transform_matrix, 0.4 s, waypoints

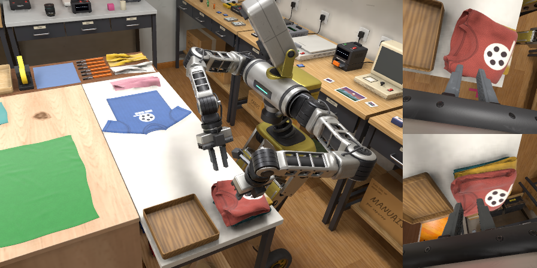R 408 212 997, -5 47 -88, -100 2 7, 26. L 407 359 998, -7 -37 -93, -100 1 7, 26. Base. Camera 905 961 1767, -39 -71 -58, -89 45 5
right matrix: -0.047 -0.998 -0.052 0.408 -0.882 0.017 0.471 0.212 -0.469 0.068 -0.881 0.997; gripper: 0.026
left matrix: 0.013 -0.998 -0.066 0.407 -0.928 0.013 -0.373 0.359 0.373 0.066 -0.925 0.998; gripper: 0.026
base: 0.000 0.000 0.000

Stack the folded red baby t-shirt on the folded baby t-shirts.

right matrix: 0.080 -0.992 -0.093 0.423 -0.909 -0.110 0.401 0.172 -0.408 0.053 -0.911 1.001
left matrix: -0.018 -0.999 -0.043 0.394 -0.940 0.032 -0.340 0.355 0.341 0.035 -0.940 0.998; gripper: 0.029
